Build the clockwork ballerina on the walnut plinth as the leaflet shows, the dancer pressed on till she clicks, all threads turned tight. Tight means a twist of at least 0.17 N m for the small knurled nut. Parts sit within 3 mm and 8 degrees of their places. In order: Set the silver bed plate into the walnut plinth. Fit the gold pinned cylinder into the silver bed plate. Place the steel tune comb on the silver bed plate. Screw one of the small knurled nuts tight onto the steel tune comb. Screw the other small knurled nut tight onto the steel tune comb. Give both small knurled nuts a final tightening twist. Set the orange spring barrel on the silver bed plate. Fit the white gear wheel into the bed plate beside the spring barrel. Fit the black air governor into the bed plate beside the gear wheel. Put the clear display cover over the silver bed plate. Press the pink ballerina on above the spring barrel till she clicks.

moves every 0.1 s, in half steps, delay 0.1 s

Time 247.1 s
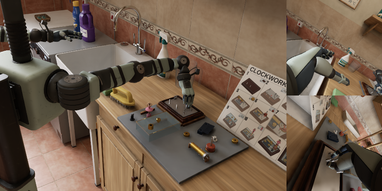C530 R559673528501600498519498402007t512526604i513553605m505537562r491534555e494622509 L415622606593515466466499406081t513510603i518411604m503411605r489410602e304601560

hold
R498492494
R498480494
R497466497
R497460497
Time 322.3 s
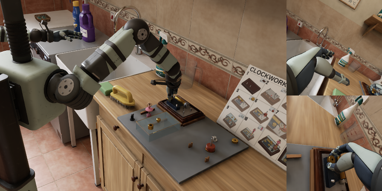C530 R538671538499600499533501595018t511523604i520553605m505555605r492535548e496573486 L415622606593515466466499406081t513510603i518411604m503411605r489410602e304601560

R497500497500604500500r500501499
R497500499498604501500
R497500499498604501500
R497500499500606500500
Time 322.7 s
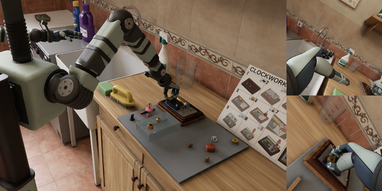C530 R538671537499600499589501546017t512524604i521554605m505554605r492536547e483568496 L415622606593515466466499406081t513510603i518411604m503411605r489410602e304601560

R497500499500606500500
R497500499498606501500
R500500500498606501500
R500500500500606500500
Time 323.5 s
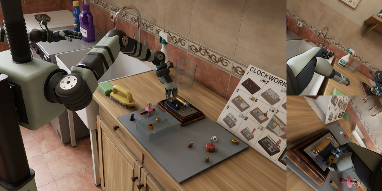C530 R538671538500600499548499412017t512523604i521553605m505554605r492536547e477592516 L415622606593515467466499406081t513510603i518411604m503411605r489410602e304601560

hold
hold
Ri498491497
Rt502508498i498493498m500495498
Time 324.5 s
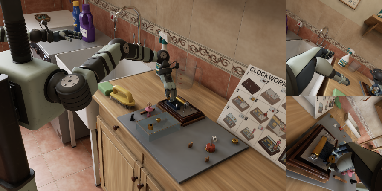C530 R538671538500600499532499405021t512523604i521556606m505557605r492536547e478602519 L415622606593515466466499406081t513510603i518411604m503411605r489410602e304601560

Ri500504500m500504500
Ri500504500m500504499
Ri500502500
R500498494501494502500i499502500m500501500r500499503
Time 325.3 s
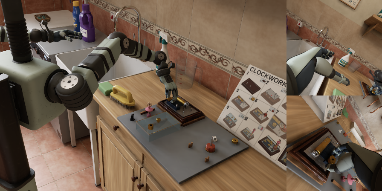C530 R538671538499600499558500419030t512519604i520561606m505561605r492534551e477591516 L415622606593515466466499406081t513510603i518411604m503411605r489410602e304601560

R498500496502396499500
R501500497502396499500
R501500497500396500500
R501500497500398500500
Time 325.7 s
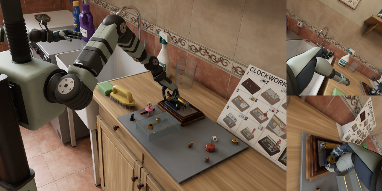C530 R538671538499600499599501483030t513518605i520561606m505561606r492533555e476574506 L415622606593515466466499406081t513510603i518411604m503411605r489410602e304601560

R501500497503398501500e539474447
R502498495503396501500
R502498495502396499500
R503498497502396499500
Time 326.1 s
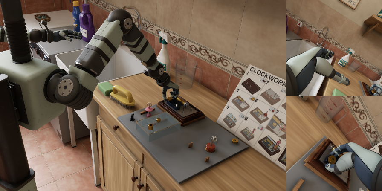C530 R537671538499600499583502556030t513518605i520561606m505561606r492533555e483568495 L415622606593515466466499406081t513510603i518411604m503411605r489410602e304601560

R504500498502396499500
R505500496500394500500
R503500497500394500500
R501500497501394502500
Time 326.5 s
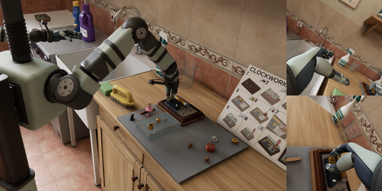C530 R537671538499600499521501598030t513518605i520561606m505561606r492533555e497573485 L415622606593516466466499406081t513510603i518411604m503411605r489410602e304601560

R501500497501398502500
R500500496500404500500
R501500493500438500500
R501500493500476500500
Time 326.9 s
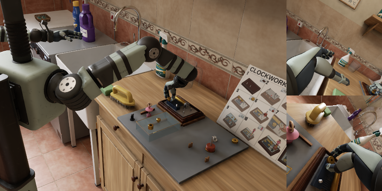C530 R538671538499600499448500586030t513518605i520561606m505561606r492533555e508590482 L416622606593516467466499406081t513510603i518411604m503411605r489410602e304601560

hold
hold
hold
hold
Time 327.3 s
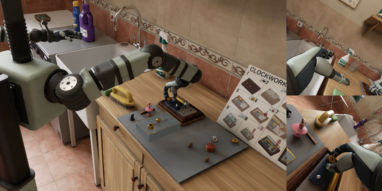C530 R538671538499600499439500580030t513518605i520561606m505561606r492533555e510594482 L415622606593515466466499406081t513510603i518411604m503411605r489410602e304601560

hold
hold
Rt500502500i500498500m501498500
Rt500505500i500494500m501494500
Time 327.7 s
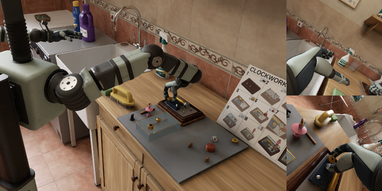C530 R538671538499600499440500580030t513518605i520561606m505561606r492533555e510594482 L416622606593516466466499406081t513510603i518411604m503411605r489410602e304601560

Rt500505500
Rt500505500i500494500m500494500
Rt500502500i500494500m500498500
Rt500504499i500497499m499497499
Rt501510497i499496498m499495497r500501498
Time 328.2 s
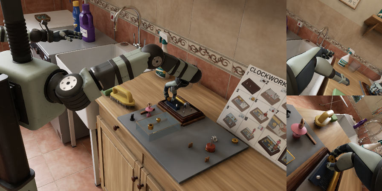C530 R538671538499600499440500580021t513522605i520555606m506556606r492533555e510594482 L415622606593515466466499406081t513510603i518411604m503411605r489410602e304601560

Rt501516495i499494497m499492496r500500497
Rt501512496m500494497
Rt501512497m500493498r500500498
Rr500500498
Ri499494499r500500498
R497498499500504500500t500510497i499495499m500494498r500500498
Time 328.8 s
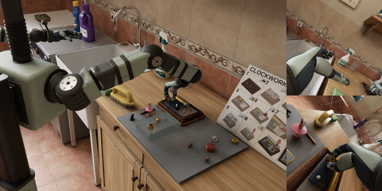C530 R538671538499600499440500580019t513524604i520555605m505555606r492534551e510594482 L415622606593516466466499406081t513510603i518411604m503411605r489410602e304601560

R496498502500536500500r500500498
R496498502500574500500r500501498
R497498499499598498500t501513497r500501498
R497498499499604498500t501515496i499495499
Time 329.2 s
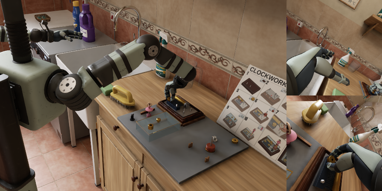C530 R538672538498600499472500596019t512522604i520554605m505554605r492534549e506585483 L416622606593516466466499406081t513510603i518411604m503411605r489410602e304601560

R499498498499604498500t502516496m500494498r500501499
R499498498499604498500r500501499
R499498498500604500500t503515496i499494498m500492497
R499500498500604500500r500501499
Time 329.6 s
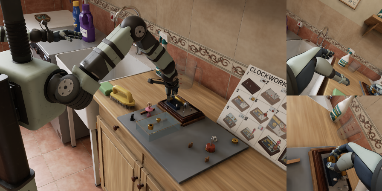C530 R538671538499600499546501589018t512524604i520554605m506555606r492536547e494571487 L415622606593516466466499406081t513510603i518411604m503411605r489410602e304601560

R499500498500604500500
R497500499499604498500
R497500499500606500500
R499500498500606500500
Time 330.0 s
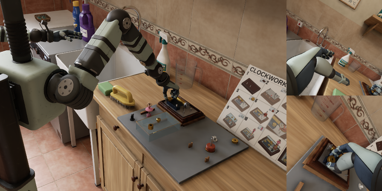C530 R538671538500600500595500532018t512524604i520554605m506555606r492536547e480568498 L415622606593515466466499406081t513510603i518411604m503411605r489410602e304601560

R499500498498606501500
R499500498498606501500t502512496i499494498m499492497
R499500498500604500500t502510497i499495498m499493497
R499500498500604500500t502512497i499494499
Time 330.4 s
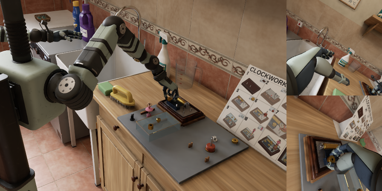C530 R538671538500600499590500456018t513524604i520554605m506555606r492536547e475577509 L415622606593515466466499406081t513510603i518411604m503411605r489410602e304601560

R499500498500602500500t502513496i499494498m499492497
R499500498500600500500t502514496i499493498
R497500499500570500500
R496500500501530502500
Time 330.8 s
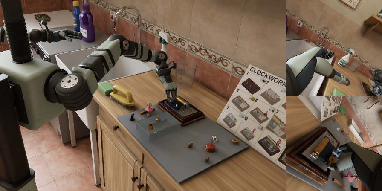C530 R538671538501600499537499407018t513524604i520554605m505555605r492536547e477597518 L415622606593515467466499406081t513510603i518411604m503411605r489410602e304601560

hold
hold
Rt501512497
Rt500505499i499497499m500496499
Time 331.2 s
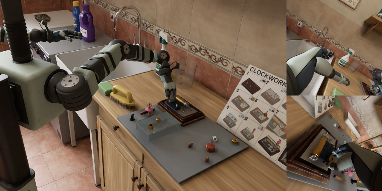C530 R538671538500600499531499405018t514524604i520555605m505555606r492536547e478603519 L415622606593515466466499406081t513510603i518411604m503411605r489410602e304601560

R497498499t500499500i500499500m500500501
Ri500501500m500501500
Rt500499500
Rt500499500i500500499m500501499
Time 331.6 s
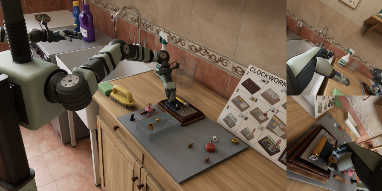C530 R538671538500600499531499405021t513523604i520557606m505557606r492536547e478603519 L415622606593515466466499406081t513510603i518411604m503411605r489410602e304601560

Rt500498500i500501500m500501500
Rt500496500i500503500m500503500
Ri499503500m500503499
hold
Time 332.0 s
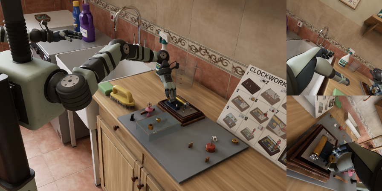C530 R538671538500600499531499405026t513521604i521560605m505560606r492536547e478603519 L415622606593515466466499406081t513510603i518411604m503411605r489410602e304601560

R500500496500498500500r500499501
R501500493500470500500t500499500r500499504
R501498493500432500500r500499505
R500496494502406499500m500499500e491394467
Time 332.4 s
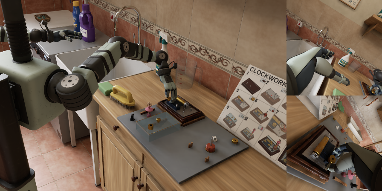C530 R538672538499600499546499411030t513519604i520561605m505561605r492535549e477600518 L415622606593515466466499406081t513510603i518411604m503411605r489410602e304601560

R497498497502398499500t499499500r500499504
R497500497502396499500r500499504
R498500496500396500500
R502500495500396500500
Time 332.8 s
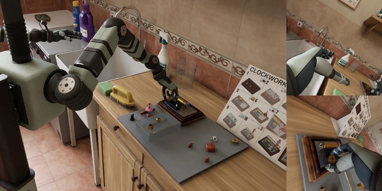C530 R537671538500600499594500466030t513518604i520561605m505561605r492534554e476579510 L415622606593515466466499406081t513510603i518411604m503411605r489410602e304601560

R503500497502396499500
R501498497503398501500
R501498497501398502500
R503498497500396500500
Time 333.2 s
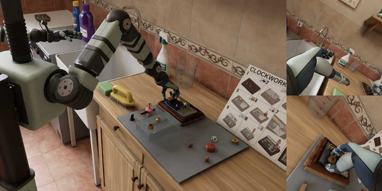C530 R537671538499600499591501541030t512518604i520561605m505560605r492534555e480569499 L415622606593515466466499406081t513510603i518411604m503411605r489410602e304601560

R505500496502396499500
R505500496502396499500
R503500497500396500500
R503498497500394500500
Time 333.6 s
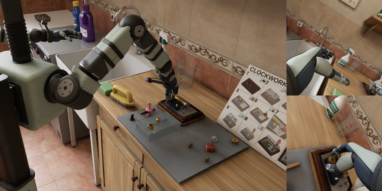C530 R537671538500600499538501593030t512518604i520561605m505560605r492534555e493570486 L415622606593516466466499406081t513510603i518411604m503411605r489410602e304601560

R503500497500394500500
R503500497501394502500
R501500497501394502500
R501500493500422500500
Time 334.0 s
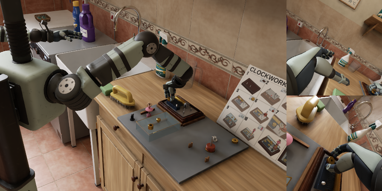C530 R538671538499600500462500592030t512518604i520561605m505560605r492534555e505583482 L415622606593516467466499406081t513510603i518411604m503411605r489410602e304601560

R501500493499466498500
R497498497500492500500
hold
hold
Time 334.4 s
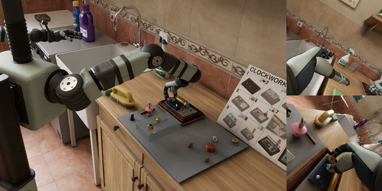C530 R538671538499600500439500579030t512518604i520561605m505560605r492534555e510593482 L416622606593516466466499406081t513510603i518411604m503411605r489410602e304601560

hold
hold
hold
hold
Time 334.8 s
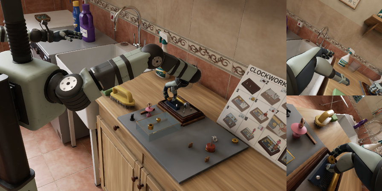C530 R538672538499600499439500580030t512518604i520561605m505560605r492534555e510594482 L416622606593516466466499406081t513510603i518411604m503411605r489410602e304601560

Rt500504500i500497500m500497500
Rt500505500i500496500m500496500
Ri500496500m500495500
Rt500504500i500496500m500495500
Rt500499500i500496500m500495500
Ri500496500m500498500
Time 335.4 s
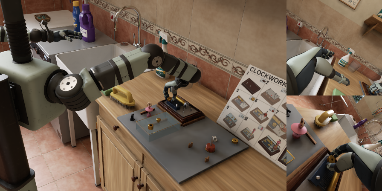C530 R538671538499600499439500580022t513522604i520557605m505556605r492534555e510593482 L416622606593516466466499406081t513510603i518411604m503411605r489410602e304601560

Ri500495500m500501500
Rt500505499i500499499m500498499
Rt501511498i500497499m500496498r500500498
Rt501509499
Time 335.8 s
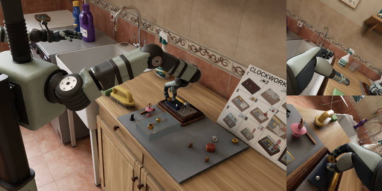C530 R538671538499600499439500580020t513521604i520554605m505554605r492534555e510593482 L415622606593516466466499406081t513510603i518411604m503411605r489410602e304601560

Rt500507499r500500498
Rt500507498i499496499m500496499r500500498
Rt500509498i499495499m500495499r500500498
Rr500500498
R497498499500526500500t501510497i499495498m500494498r500500498
R497500499500568500500r500500498
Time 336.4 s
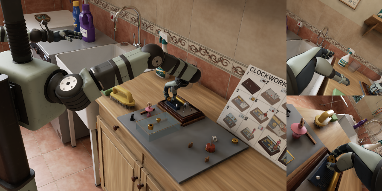C530 R538671538499600499439500580019t513523604i520554605m505554605r492534551e510593482 L415622606593516466466499406081t513510603i518411604m503411605r489410602e304601560

R497498497500598500500
R498498494499606498500i499496499m500496498r500501498
R498498496499604498500t502512497i499495499m500495498r500501498
R498498496500604500500t503513497i499494499m499493498
